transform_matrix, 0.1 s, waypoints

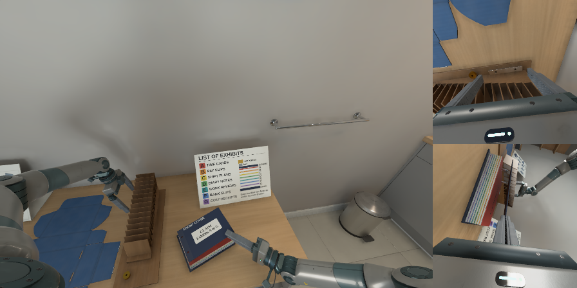R 501 115 103, 19 98 -6, -9 8 99, 2. L 504 663 75, 13 -22 -97, 86 51 0, 128. Base. Camera 138 35 852, 75 29 -59, 36 -93 0
right matrix: -0.977 -0.093 0.191 0.501 0.184 0.079 0.980 0.115 -0.106 0.993 -0.060 0.103; gripper: 0.002
left matrix: -0.498 0.858 0.126 0.504 0.830 0.513 -0.219 0.663 -0.252 -0.005 -0.968 0.075; gripper: 0.128
base: 0.000 0.000 0.000

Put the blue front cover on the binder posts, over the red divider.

right matrix: -0.976 -0.095 0.194 0.500 0.187 0.077 0.979 0.116 -0.108 0.992 -0.057 0.104; gripper: 0.000
left matrix: -0.499 0.857 0.127 0.505 0.830 0.515 -0.213 0.660 -0.248 -0.001 -0.969 0.062
base: -0.001 0.000 0.000
